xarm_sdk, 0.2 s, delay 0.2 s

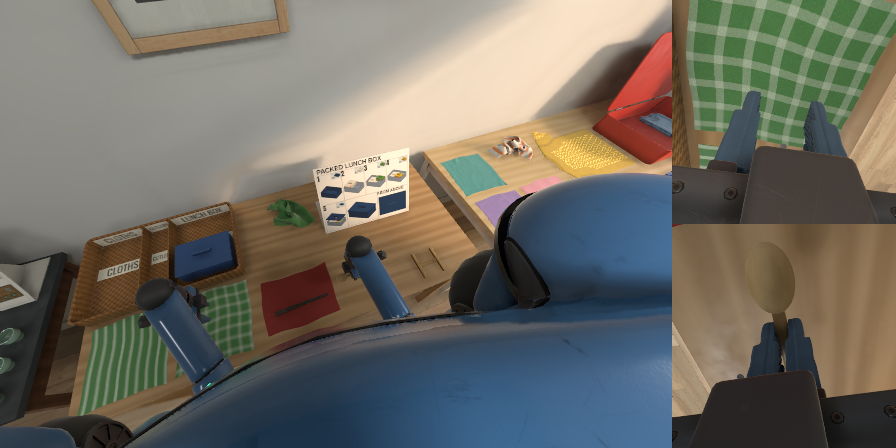R 337 -187 839, 0 -1 -100, 100 2 0, 9. L 365 325 903, -1 1 -100, -100 -1 1, 39. Base. Camera 94 -24 1661, 49 -18 -85, -35 -94 0
right.set_servo_cartesian([336.8, -187.3, 838.9, 179.8, 0.5, 91.1])
right.set_gripper_position(82)
left.set_servo_cartesian([364.8, 325.3, 902.6, 179.6, 0.4, -89.3])
left.set_gripper_position(355)
base.move(0.0, 0.0, 0.0)

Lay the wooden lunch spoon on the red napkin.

right.set_servo_cartesian([332.9, -99.8, 835.8, 179.8, 0.0, 91.1])
right.set_gripper_position(48)
left.set_servo_cartesian([364.9, 325.2, 902.6, 179.6, 0.3, -89.3])
base.move(0.0, -0.1, 0.0)
